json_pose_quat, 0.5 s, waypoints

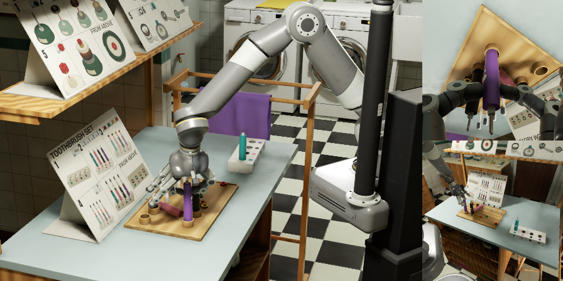R 374 440 969, 32 -12 -94, 35 94 0, 19, tips 0 -24 158, 30 107 170, 0 18 160, -30 107 171. Camera -1173 1296 1867, 79 -48 -38, -52 -86 0
{"arm": {"position": [0.374, 0.440, 0.969], "rotation": [0.170, 0.175, 0.969, -0.031], "gripper": 0.019, "thumb": [0.000, -0.024, 0.158], "index": [0.030, 0.107, 0.170], "middle": [0.000, 0.018, 0.160], "ring": [-0.030, 0.107, 0.171]}}

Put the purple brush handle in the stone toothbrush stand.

{"arm": {"position": [0.373, 0.388, 1.023], "gripper": 0.004, "thumb": [0.000, -0.016, 0.154], "index": [0.030, 0.099, 0.174], "middle": [0.000, 0.004, 0.153], "ring": [-0.030, 0.109, 0.170]}}
